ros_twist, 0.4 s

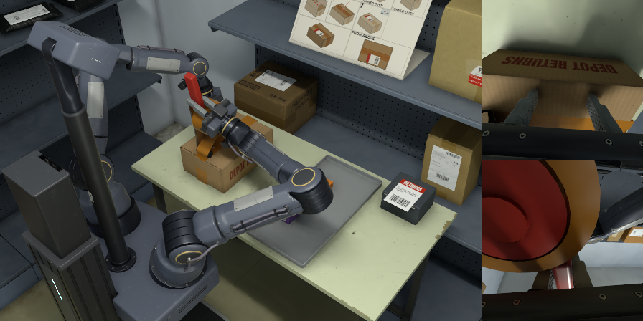R 381 65 315, -8 92 37, -99 -2 -17, 22. L 499 123 118, 0 -22 -98, 100 2 0, 70. Base. Camera -490 -941 1218, 54 52 -66, 66 -75 -5

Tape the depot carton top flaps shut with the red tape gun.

right_twist: {linear: {x: -0.245, y: -0.004, z: -0.012}, angular: {x: 0.01, y: -0.75, z: 0.00}}
right_gripper: {position: 0.000}
left_twist: {linear: {x: 0.000, y: 0.000, z: 0.000}, angular: {x: 0.00, y: 0.00, z: 0.00}}
left_gripper: {position: 0.070}
cmd_vel: {linear: {x: 0.000, y: 0.000}, angular: {z: 0.000}}
